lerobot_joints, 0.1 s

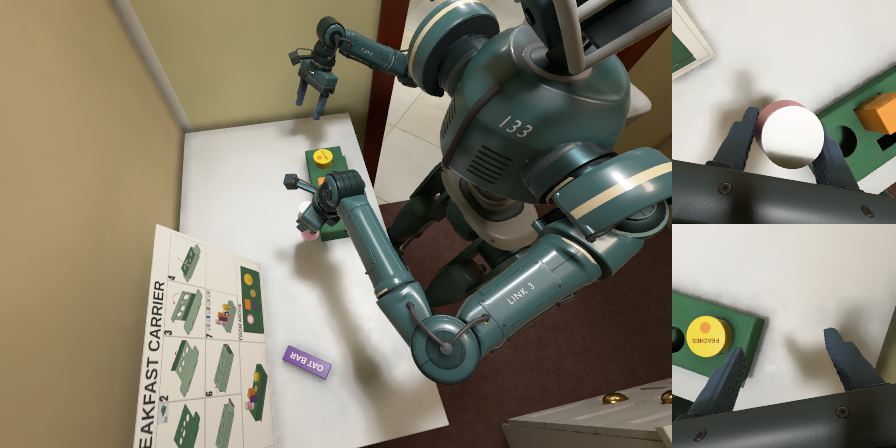R joints -26 40 47 128 -113 97 -19, 309 -439 161, 41 15 -90, 34 -94 0, 73. L joints 73 16 -86 105 -120 72 37, 427 -77 153, 26 -35 -90, -80 -60 1, 47. Torso joints 437. Base. Camera 511 305 791, -19 -47 -86, -93 36 1
{"right_j1.pos": -26.2, "right_j2.pos": 40.5, "right_j3.pos": 46.7, "right_j4.pos": 128.0, "right_j5.pos": -113.3, "right_j6.pos": 97.0, "right_j7.pos": -18.9, "right_grip.pos": 66, "left_j1.pos": 73.5, "left_j2.pos": 15.9, "left_j3.pos": -85.8, "left_j4.pos": 104.5, "left_j5.pos": -120.3, "left_j6.pos": 72.1, "left_j7.pos": 36.6, "left_grip.pos": 42, "t1.pos": 437.1, "forward.pos": 0.0, "left.pos": 0.0, "turn_left.pos": 0.0}

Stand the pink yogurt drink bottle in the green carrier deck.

{"right_j1.pos": -26.2, "right_j2.pos": 40.5, "right_j3.pos": 46.7, "right_j4.pos": 128.0, "right_j5.pos": -113.3, "right_j6.pos": 97.0, "right_j7.pos": -18.9, "right_grip.pos": 66, "left_j1.pos": 74.7, "left_j2.pos": 11.6, "left_j3.pos": -85.5, "left_j4.pos": 109.0, "left_j5.pos": -120.2, "left_j6.pos": 75.9, "left_j7.pos": 40.8, "left_grip.pos": 34, "t1.pos": 437.1, "forward.pos": 0.1, "left.pos": 0.0, "turn_left.pos": 0.0}
